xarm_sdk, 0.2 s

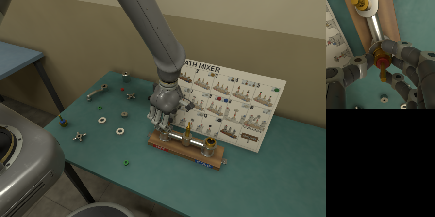R 497 -147 119, -1 1 -100, -98 21 1, 29, tips 0 -23 176, 30 9 173, 0 29 180, -30 9 174. Camera 72 -367 661, 62 34 -70, 49 -87 1
arm.set_servo_cartesian([497.5, -147.3, 119.2, 179.3, 0.2, -102.3])
arm.set_gripper_position(163)
arm.move_thumb(0.0, -23.0, 175.8)
arm.move_index(30.3, 9.4, 173.4)
arm.move_middle(0.0, 29.4, 179.9)
arm.move_ring(-30.3, 9.4, 173.7)

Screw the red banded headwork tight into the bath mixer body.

arm.set_servo_cartesian([496.1, -148.2, 118.8, 179.3, 0.2, -102.6])
arm.set_gripper_position(220)
arm.move_thumb(0.0, -30.0, 174.8)
arm.move_index(30.3, 21.4, 175.4)
arm.move_middle(0.0, 36.4, 178.9)
arm.move_ring(-30.3, 22.4, 175.7)
